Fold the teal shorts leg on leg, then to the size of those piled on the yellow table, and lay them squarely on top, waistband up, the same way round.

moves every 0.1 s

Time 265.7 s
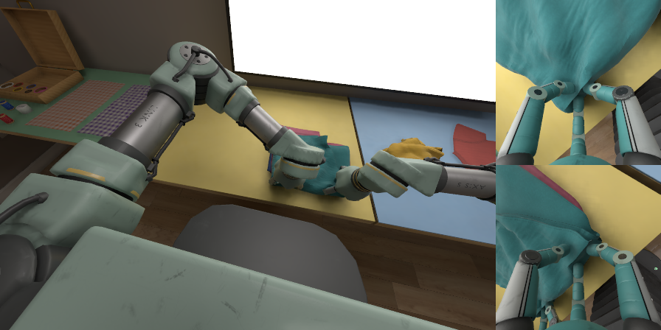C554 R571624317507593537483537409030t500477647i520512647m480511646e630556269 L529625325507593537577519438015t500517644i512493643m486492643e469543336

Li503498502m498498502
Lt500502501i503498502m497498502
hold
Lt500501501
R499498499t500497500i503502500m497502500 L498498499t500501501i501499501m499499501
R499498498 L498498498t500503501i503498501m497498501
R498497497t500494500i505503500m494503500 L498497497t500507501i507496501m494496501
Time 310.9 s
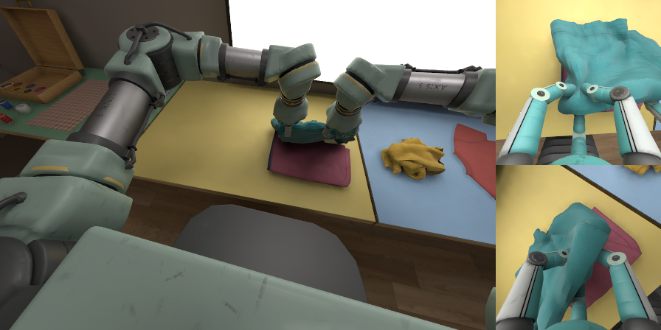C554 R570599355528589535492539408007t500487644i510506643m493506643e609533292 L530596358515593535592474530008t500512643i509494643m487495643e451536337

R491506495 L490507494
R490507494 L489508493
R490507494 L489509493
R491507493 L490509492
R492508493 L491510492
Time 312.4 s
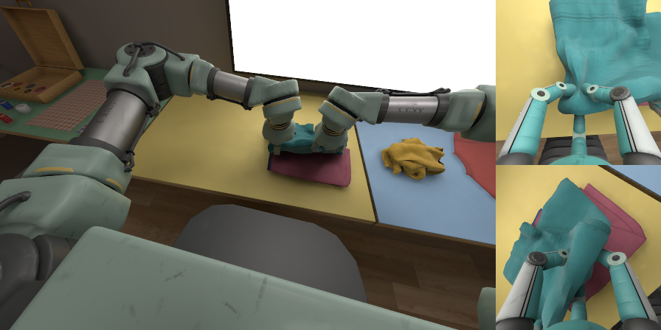C554 R564608348527589536492539408007t500487644i510506643m493506643e608539294 L523607350515593535592474530008t500512643i509494643m487495643e446543338

R499501497
hold
hold
L499499499
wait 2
R501497500 L500497499
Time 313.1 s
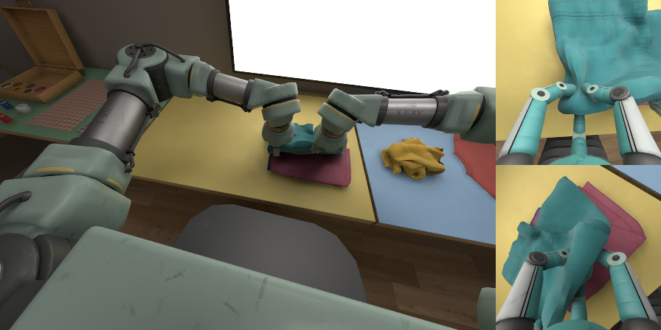C554 R563609347527589536492539408007t500487644i510506643m493506643e608540294 L523608349515593535592474530008t500512643i509494643m487495643e446544338

R502496500 L501496500
R504494501 L503494501
R505493501 L504492502
R507492501 L506491502
R508492501 L508491501
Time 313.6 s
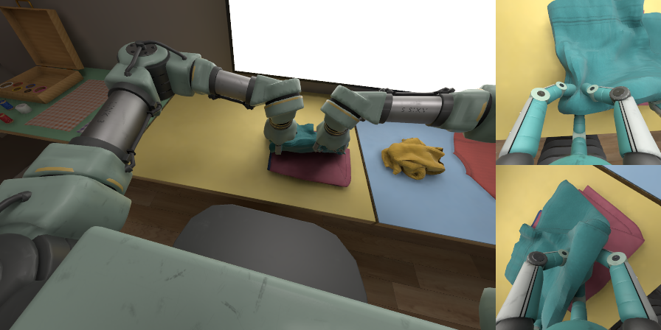C554 R565608348527590536492539408007t500487644i510506643m493506643e609539293 L525607350515593535592474530008t500512643i509494643m487495643e447543338

R510493500 L509493500
R510495499 L509494499
R510497498500500501500 L508496498
R509498496 L508498497
R509500494 L508500495
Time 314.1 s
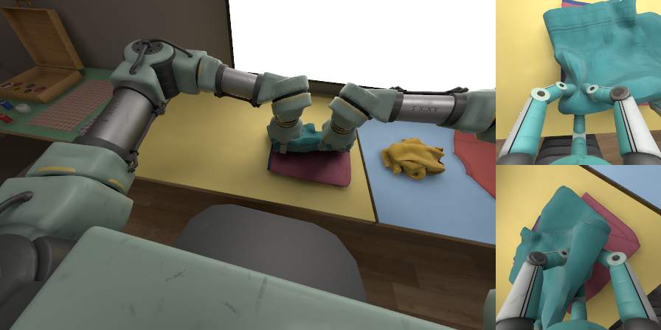C554 R569607348526590536491539408007t500487644i510506643m493506643e611539291 L528605350515593535592474530008t500512643i509494643m487495643e450542338

R508502493500500501500 L508502494
R508503492 L507504493
R507504492 L506505493
R505503493 L504504493
R503502494 L502503495
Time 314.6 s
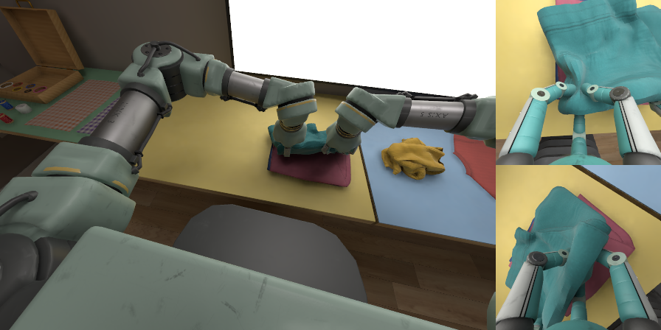C554 R571608346525590536491539408007t500487644i510506643m493506643e614540288 L531607348515593535592474530008t500512643i509494643m487495643e453543338

hold
hold
R500499498
hold
hold
hold
hold
R500498499
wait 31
R500498498501500501500 L499499498
R499499497 L498499496
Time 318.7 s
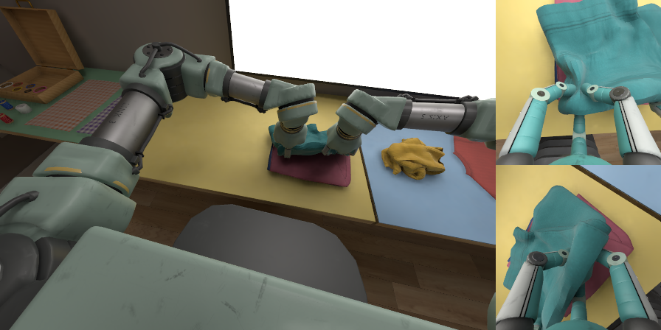C554 R571609345525590536491539408007t500487644i510506643m493506643e615540288 L531608348515593535592474530008t500512643i509494643m487495643e454543338

R499499494 L498500494
R498500492 L497502492
R497502489500500501500 L496504490
R497504488 L495506489
R496506488500500502500 L495508489500500501500
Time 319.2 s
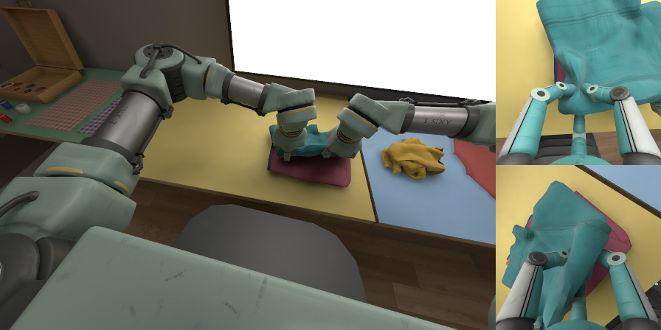C554 R571610342524590536490540409007t500487644i510506643m493506643e616541287 L531609345515593535592474530008t500512643i509494643m487495643e454544338

R496508489501500502500 L495509491
R496510490 L496511492501500502500
R497511491501500502500 L496512492501500502500
R497512491500500502500 L497513492501500502500
R498513492501500503500 L497513493501500502500
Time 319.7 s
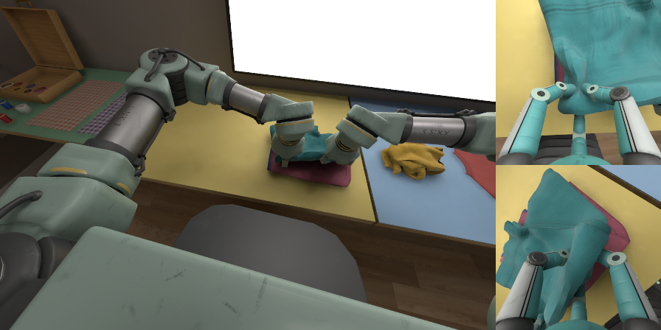C554 R570614339522590537489540409007t500487644i510506643m493506643e618544286 L529613342513593536592476530008t500512643i509494643m487495643e455546338

R498513493502500503500 L497513494502500502500
R498513494503500503500 L497513495
R498512495503500502500 L498513495503500501500
R499510496503500502500 L498511496
R499508497 L498509497502500501500
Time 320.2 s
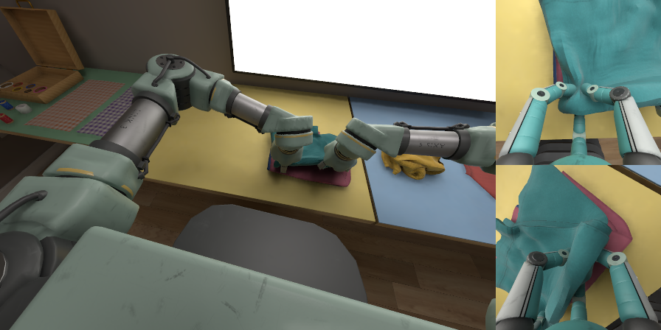C554 R569619338519590540488542410007t500487644i510506643m493506643e619549284 L529619341511592538593477529008t500512643i509493643m487495643e457549338

hold
R499503498
hold
L499500499
hold
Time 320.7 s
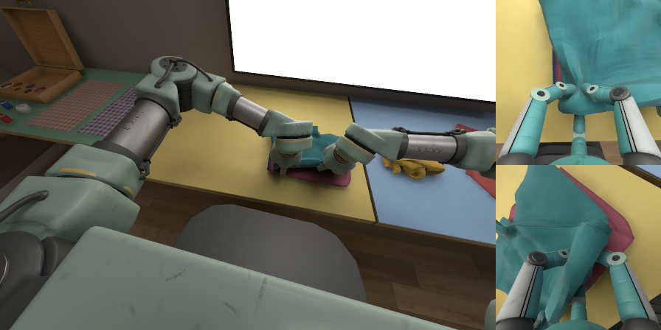C554 R569621337518590541488543411007t500487644i510506643m493506643e620551284 L529620340511592539593477529008t500512643i509493643m487495643e458549338

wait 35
L498498499
R499498498t500517489i479488484m518487485 Lt500485491i481513485m522510485
Rt500502497i495497496m502497497 L498498498t500500498i497503496m507501496
R499497497t500487502i511507502m485506503 L498498498t500514502i513494502m491492502
Rt500484502i516510503m481509503 Lt500517503i517491503m487490503
Rt500483503i518510504m479509504 L499498498t500517504i518490504m486489503
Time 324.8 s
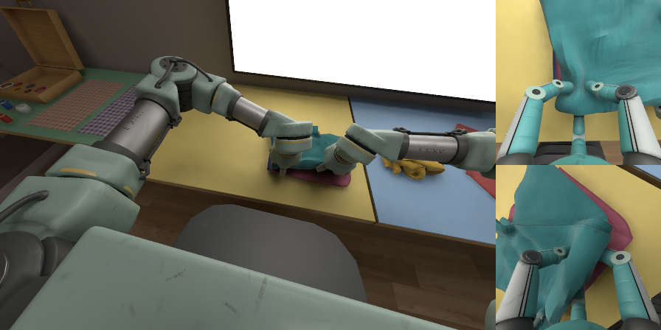C554 R569621337518590541488543411027t500477646i518510645m483511645e620550283 L529620340510592539593477529027t500523645i518490644m481490645e458549338

R498497498t500491501i510506502 L499497498t500508502i510494503
Rt500498500i503502500m493503501 L499497497t500502501i503498501m497498501
R498497497 Lt500499500
Rt500502500i499499500 L499498497m501501500
Rm502499500
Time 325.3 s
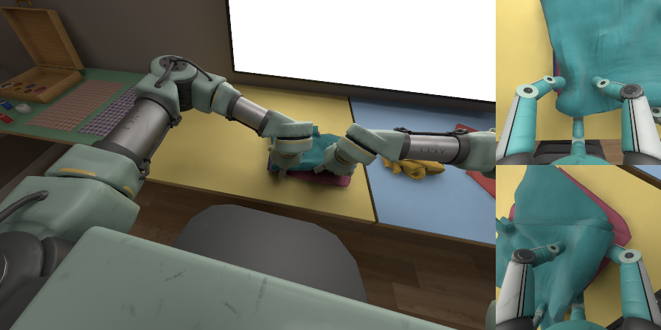C554 R569620336518590541488543411048t500469646i526516646m470517647e620550283 L529620339510592539593477529046t500531647i527484647m473484647e458549338

R499498498m503499500 L499498497
R498498497 L498498497
R498498496m502499500 L498498496
R497498493 L497498495
R497498491 L497498493
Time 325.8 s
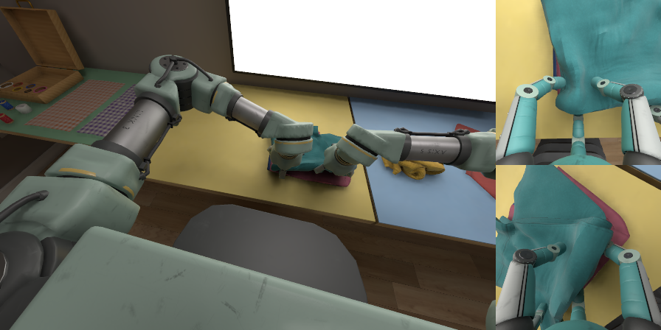C554 R569620335518590541488543411045t500470647i526515647m473516647e620550283 L528620338510592539593477529045t500531647i527484647m473485647e458549338

R496498488 L497498490
R496498485 L496498487
R495497482 L496498484
R495497481 L495497483e502503500
R494496481 L495496483
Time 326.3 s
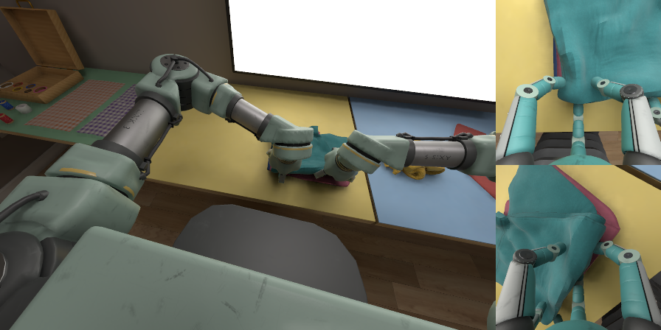C554 R567620330518590541488543411045t500470647i526515647m474515647e621550282 L527619334510592539593477529045t500531647i527484647m473485647e459548338

R495495482 L495495484
R496493483 L494493485
R497490484 L494491487
R501484484 L491485488
R504477485 L488479491
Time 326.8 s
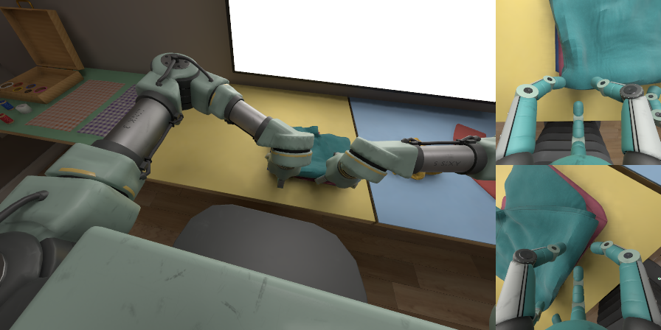C554 R567617324518590541488543411045t500470647i526515647m474515647e622548282 L526617329511592539593477529045t500531647i527484647m473485647e459547338

R509472488499501502500 L484474495499500500500
R513471492497502504500 L482472499497500500500
R517472497495504506500 L479473504495500501500
R521473502493506509500 L477474509493500501500
R526473507492508511500 L473474515492500502500
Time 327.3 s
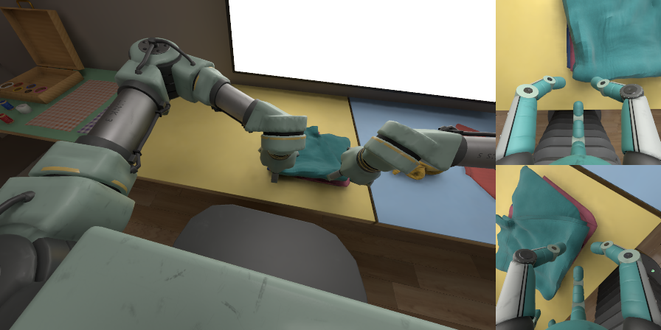C554 R572608321514592537483539409045t500470647i526515647m474515647e628543274 L519608329510593535593479530045t500531647i527484647m473485647e452541338

R530473512491508512500 L470474521491500502500
R535473516491508512500 L466474526490500502500
R538473520491508512500 L463474530490501502500
R539475523492508511500 L462476532491501502500
R538478523493507510500 L464478531492501501500
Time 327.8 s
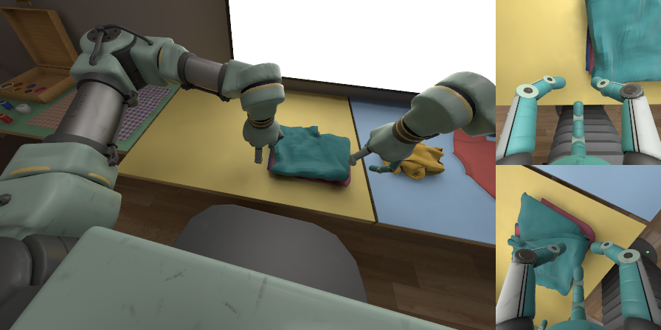C554 R585598327503597524468524408045t500470647i526515647m474515647e633541264 L507598338508597523594485531045t500531647i527484647m473485647e433536337

R533482521494506508500 L469482528494500501500
R528485518495504506500 L474485524495500501500
R521489514496503504500 L481489518496500501500
R514492510498502503500 L486492512
R508495505
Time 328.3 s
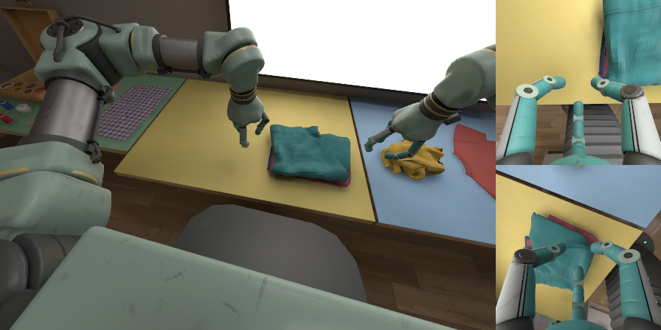C554 R595593334495598517461514409045t500470647i526515647m474515647e633539263 L497593347507598516594488532045t500531647i527484647m473485647e423533334

hold
L498498501
hold
hold
L499499499
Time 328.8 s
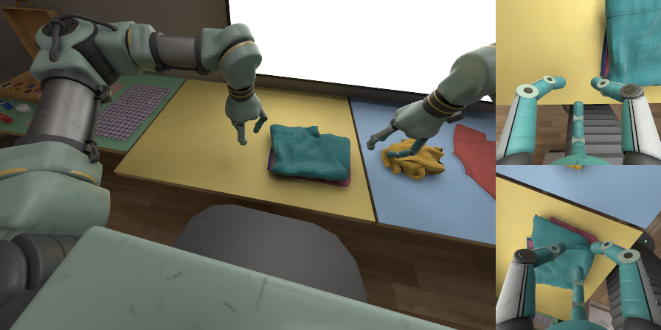C554 R596593335495598517460514409045t500470647i526515647m474515647e633539263 L496593348506599516594489532045t500531647i527484647m473485647e422533334

hold
hold
L500499499
R499499500 L500499500
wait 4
L502499501t500508500i507496500m493496500
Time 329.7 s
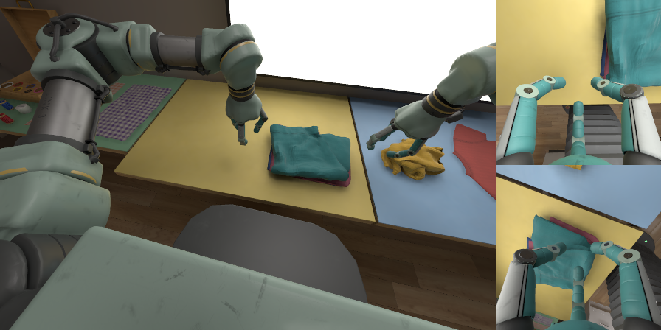C554 R596593335495598517460514409045t500470647i526515647m474515647e633539263 L497593348506599516594489532046t500531647i527484647m473485647e423533334

L505500504501500500500t500516500i514492500m486492500
L512501509503500499500
L518503515504500499500
L526505522506500499500
L532507527507500499500
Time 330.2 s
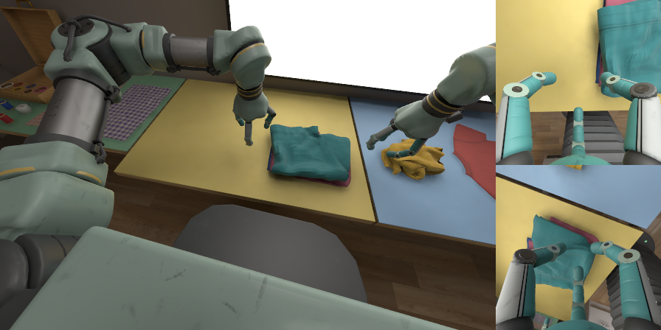C554 R596593335495598517460514409045t500470647i526515647m474515647e633539263 L503594353507598520594487531077t500546647i540477647m460477647e427534335

L538509532509500499500
L541511535510499499500
L541513536512499499500
L540514534512499499500
L537515532512500499500
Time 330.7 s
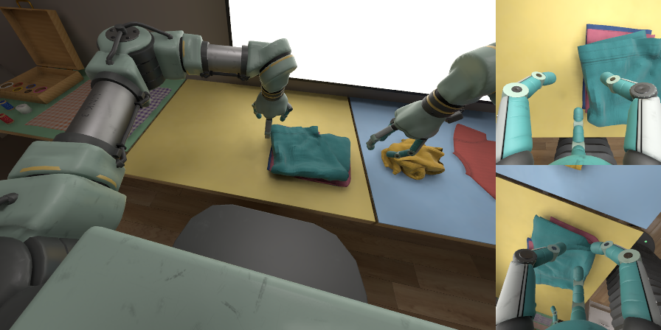C554 R596593335495598517460514409045t500470647i526515647m474515647e633539263 L518599367507594533594482530077t500546647i540477647m460477647e442536338

L533516529512500498500
L530517526512500498500
L526517524512500498500
L523519521510500499500
L520519519508500499500
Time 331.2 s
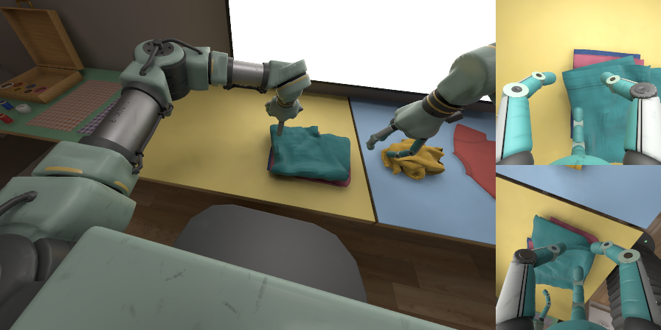C554 R596593335495598517460514409045t500470647i526515647m474515647e633539263 L529606378509589546593477528077t500546647i540477647m460477647e454542338

L517521516
L514522514
L510523511
L506521507
L503519504501500500500
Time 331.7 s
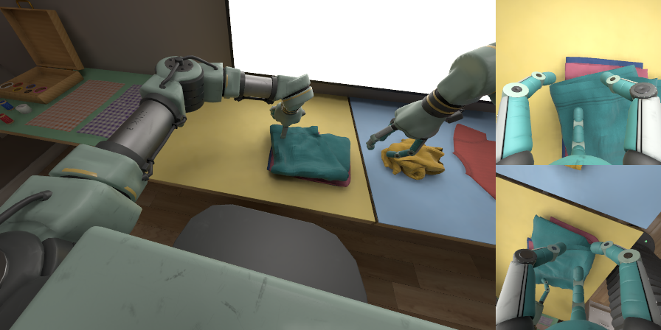C554 R596593335495598517460514409045t500470647i526515647m474515647e633539263 L534615383509587548593476527077t500546647i540477647m460477647e461549338

L501516501
L500513500
L499510500
L499506500
R498499499 L499504500
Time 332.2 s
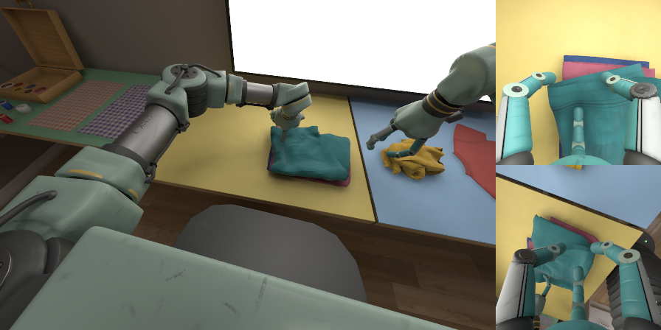C554 R596593335495598517460514409045t500470647i526515647m474515647e633539263 L535619383509587549593476527076t500546647i540477647m460477647e462553337

hold
L500502500
L501501501
L503501502
L505500503m498499500
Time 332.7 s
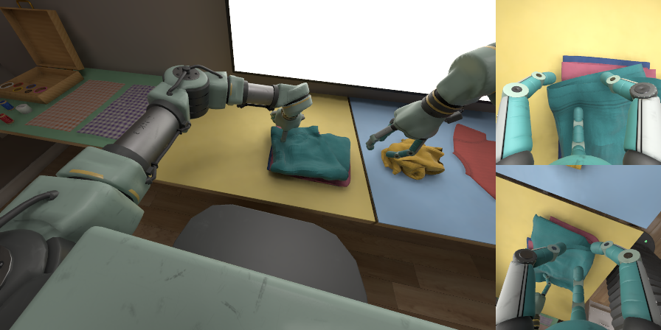C554 R596593335495598517460514409045t500470647i526515647m474515647e633539263 L535620384509587549593476527076t500546647i540477647m460477646e463553337

L506500504
L507500504
L507500505
L508500505
L508500505m499502501
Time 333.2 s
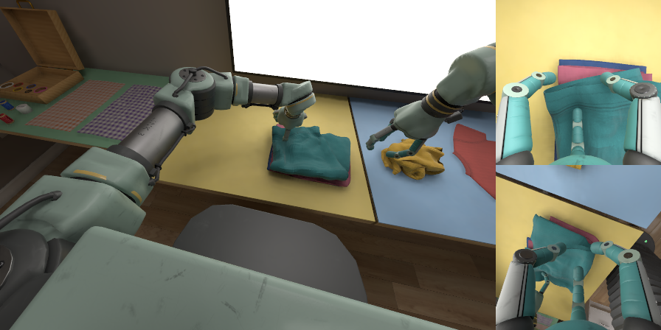C554 R596593335495598517460514409045t500470647i526515647m474515647e633539263 L538620386508587548593476527078t500546647i540477647m460474646e466554337

L508500504
L508500505501500499500m498503501
L507500504m498504501
L507500504
L505500503
